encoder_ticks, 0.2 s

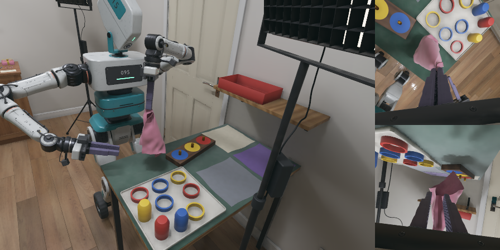R joints 65 77 -94 106 -1 35 65, 465 -185 147, 38 89 -24, -92 39 0, 26. L joints 114 8 -84 71 107 -94 121, 493 -38 342, 13 -17 -98, 80 -57 20, 3. Torso joints 336. Base. Camera 1251 -425 723, -69 55 -48, 59 80 8
2783,2929,983,3250,2035,2449,2789,26,3344,2138,1088,2859,3268,983,3423,3,336,0,0,2048

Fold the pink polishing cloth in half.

2783,2929,983,3248,2035,2450,2787,26,3344,2138,1089,2859,3267,983,3421,5,336,0,0,2048
